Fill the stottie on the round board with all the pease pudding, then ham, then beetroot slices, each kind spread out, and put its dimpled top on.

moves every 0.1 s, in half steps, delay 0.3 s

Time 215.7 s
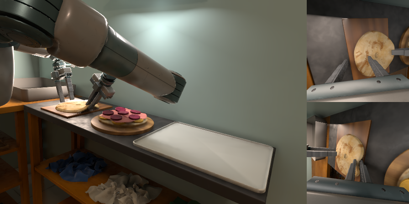C513 R424570499448579533567562458014e515524414 L385571524529594482580466450080e302489483

R501498498
R501498498500500500497
hold
R501498498500500500504
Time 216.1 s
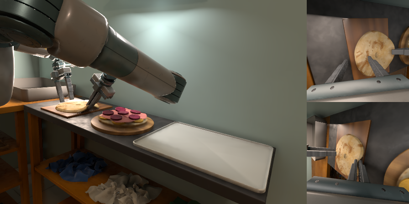C513 R424570499448579532567562458006e515525414 L385571524529594481580466450080e302489483

hold
hold
R491496505 L504510495
R480496513 L506518492
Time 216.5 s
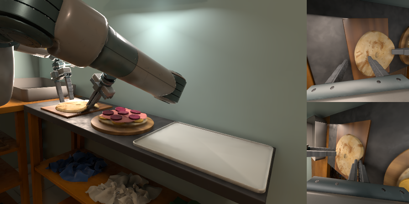C513 R424570499448579532567562458005e515524414 L385571524529594482580466450080e302489483

R467496522 L506520492
R458498526
R454498526 L501500498
R457498524 L501494498499500497500
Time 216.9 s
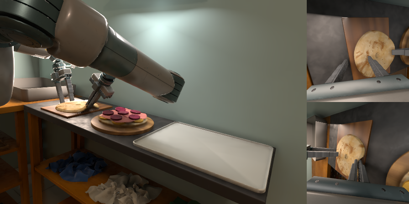C513 R422570501448579532567562458005e514524415 L386573524529594482580466450080e302490483

R471498515 L498488499496500494500
L496484500494500488490
L495482502494500486500
R502498496 L496480500492500485491
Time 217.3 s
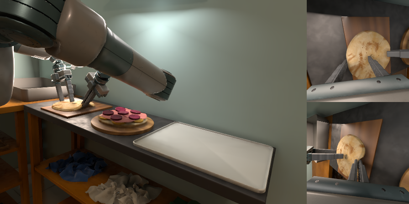C513 R415570505448579532567561458005e508524421 L386574523529594481580465450080e302491483

R504498495 L496484500488500483500
R506498496 L496484500487500480487
R507498495 L496488500487500480500
R505498494 L496488500487500480487
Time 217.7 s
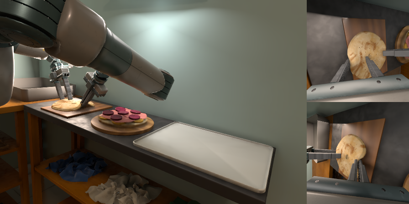C513 R414570506448579532567561458005e506524422 L385571524537590477576457452061e300492482

R505498494 L497490501489500481500
R505498494 L498492499491500482490
R507498495 L496498500494500488500
R508498493 L493502501496500494488
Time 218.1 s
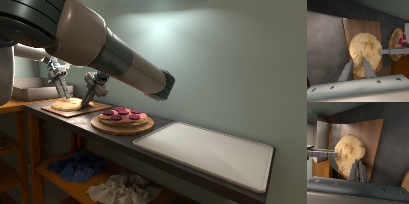C513 R414570506448579532567561458005e507524421 L384569525546584471572446456036e298496481

R508498493 L492506503
R508496493 L494502504500500500493
R502480496503500504500 L498484499497500496500
R497460501505500507500 L505460494496500494500
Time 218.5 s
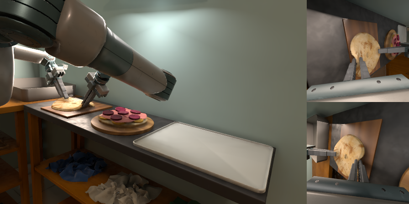C513 R416570505448579532567561458005e508524420 L383569525552579468567438458014e297499480

R492442503508500511500 L509440491494500490500
R492432503508500511500 L511430492494500490500
R492432503506500510500 L511430492494500490500
R495438502505500509500 L508438493495500491500
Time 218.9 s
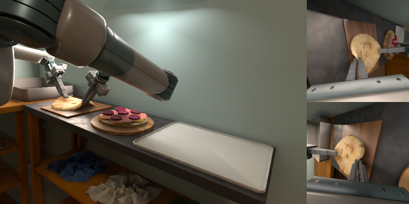C513 R416566505446577534565564459005e509524420 L382566526554577466565436459006e297499480

R496456500 L505458494
hold
L502490496498500499500
hold
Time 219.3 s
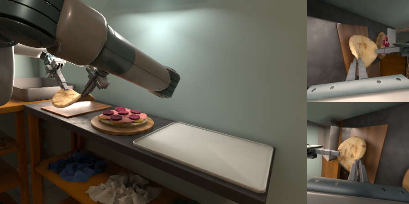C513 R415557506442573536562568461005e511521420 L384557525558573464562432461006e296496480

R501498498
hold
R504496495 L503496495
R515482487 L515482487
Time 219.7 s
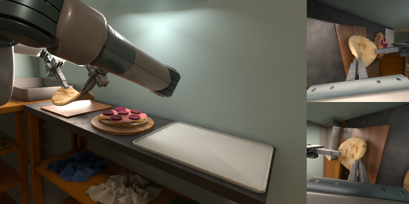C513 R414554506441572536561569462005e511520420 L384554525559572463561430462006e295496480

R535466475 L532466475502500501500
R560448458501500498500 L559448457e510468507
R583444443499500497500 L582442442503500504500e516468508
R598450432 L598450430e531472515
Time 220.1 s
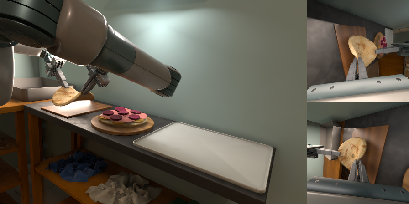C513 R415554506441572536561569462004e512520419 L385554524559572463561430462006e295496480

R607468425 L607468425e540484515
R611484423 L612484421
R614492422 L614490420
R613500419498498499500 L615498418500500500500
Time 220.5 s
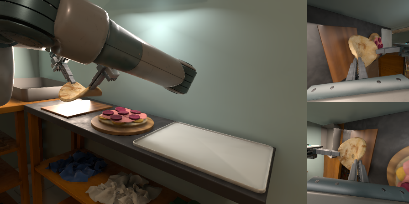C513 R429544496442573537562568462004e522515412 L399544515558573464562432461006e297490481

R614498420 L614498420
R614498420 L614496420
R614498420498500499500 L612496421e580490519
R613498419 L612496421
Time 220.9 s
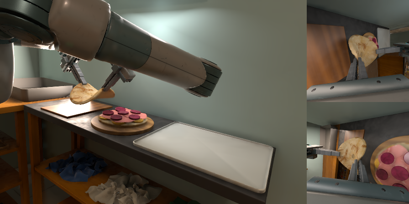C513 R449543483442573536562568461004e536513394 L419544501557574464563432461006e304489483

R614496422 L612496421502500501500
R611498423 L611498423
R606504425 L606502425
R586524437499500497500 L579524443
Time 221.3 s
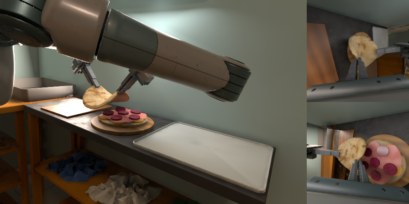C513 R469543469443574536562568461004e546511374 L439544488557574464563433461006e317487486

R564544455 L549544464
R538560472 L512560488
R524562483e501508474 L491562505
R518558486 L480556510
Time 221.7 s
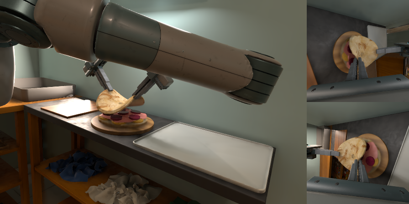C513 R485545458443574536563568461004e552508355 L455545477556575464563433461006e333485488

R518552486 L480550510
R515546487 L480544508
R512538488 L484540506
R508524493 L488526506
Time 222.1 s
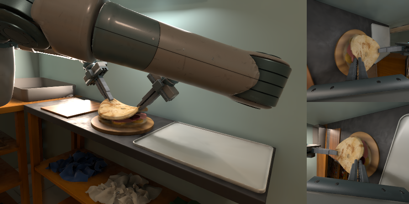C513 R491556454443574536563567461005e553509348 L455556476557574464563433461006e334492488

L493512501
hold
hold
R502492496497500496500 L493492501503500504500
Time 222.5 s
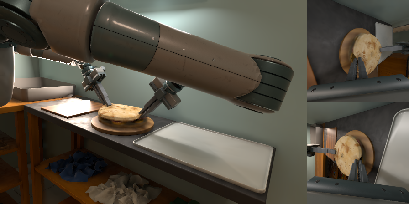C513 R494563452443574536563567461005e552511346 L453563478557574464563433461006e333497487

R507484495496500494520 L488484506504500506519
R514466489494500490500 L481464511506500510500
R521446484493500488530 L473446514507500512517
R530420479488500483500e505480507 L467420517512500517500e501414503
R535400475486500478506e506454519 L459402520515500520507e505396498
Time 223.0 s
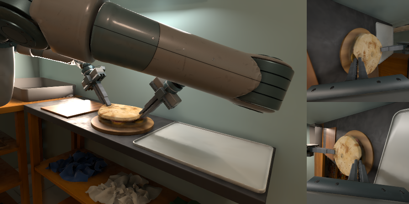C513 R494562452444575535563566460005e552510346 L453562478556575465564434461006e332495488

R532386475485500475500e507446532 L461386521515500523500e513384495
R527378480484500474519e505440545 L467380517515500525518
R519382485484500474500e500448560 L474380512515500525500
R514386489485498477520 L482386509515500525521
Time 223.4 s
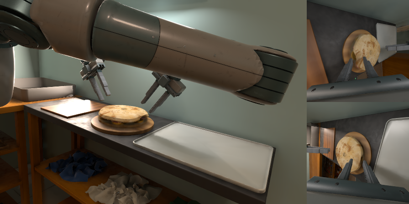C513 R499551449451582530569557457041e553505347 L448551481549582470570443457041e332482488

R511406492487500480500 L486406506514500522500
R505428494490500484510 L489428504510500516510
R503458495 L491458500506500510500
R499478497
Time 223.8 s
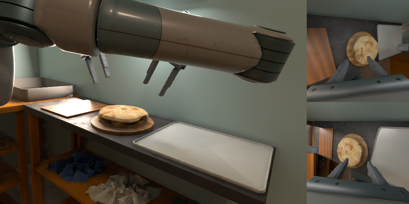C513 R504531446464591523577542452080e554495354 L443530484536591478577458452080e335462486

hold
hold
hold
hold
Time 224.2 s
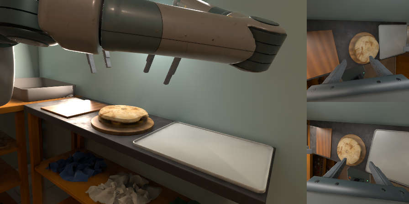C513 R505521445471594519580535450090e553491360 L442521485529594482580466451090e338454483

hold
R494498499 L496500500
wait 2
R496498500
L496498498
hold
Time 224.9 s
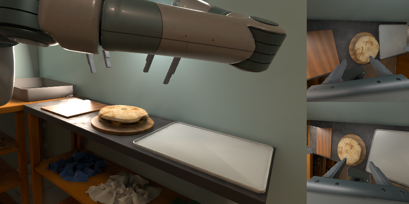C513 R505521446471594518580535450090e553491360 L442521485529594482580466451090e338454483

hold
hold
hold
hold
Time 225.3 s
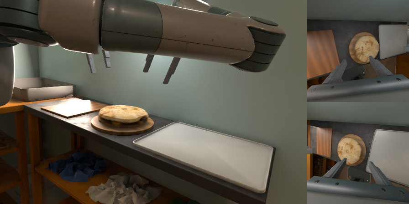C513 R504521446471594518580535450090e553491360 L442521485529594482580466451090e338454483

hold
hold
hold
hold
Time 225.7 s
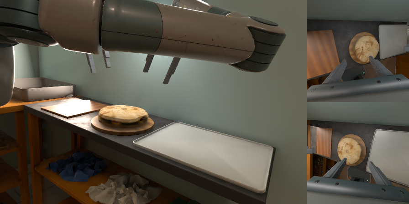C513 R504521446471594518580535450090e553491361 L442521485529594482580466451090e338454483

done
